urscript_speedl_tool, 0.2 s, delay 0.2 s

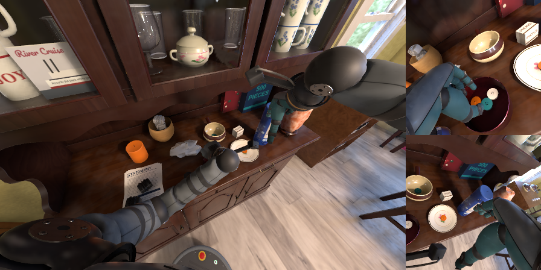R 201 272 297, 0 100 0, 33 0 94, 96, tips 15 -12 123, 21 106 124, 4 106 125, -13 107 122, -28 104 102. L 58 488 328, 11 98 14, 40 8 -91, 18, tips 15 -24 125, 16 -70 126, 6 -43 74, -10 -40 66, -21 -39 59. Camera 559, 0 72 69, 100 0 0

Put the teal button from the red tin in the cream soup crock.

speedl(in_tool([0.000, 0.000, 0.000, 0.00, 0.00, 0.00]), a=5) # right
rq_move(0) # right
set_thumb([0.000, 0.000, 0.000]) # right
set_index([0.000, 0.000, 0.000]) # right
set_middle([0.000, 0.000, 0.000]) # right
set_ring([0.000, 0.000, 0.000]) # right
set_little([0.000, 0.000, 0.000]) # right
speedl(in_tool([-0.004, -0.001, 0.077, -0.15, 0.02, -0.02]), a=5) # left
rq_move(207) # left
set_thumb([0.000, 0.000, 0.000]) # left
set_index([0.000, 0.000, 0.000]) # left
set_middle([0.000, 0.000, 0.000]) # left
set_ring([0.000, 0.000, 0.000]) # left
set_little([0.000, 0.000, 0.000]) # left
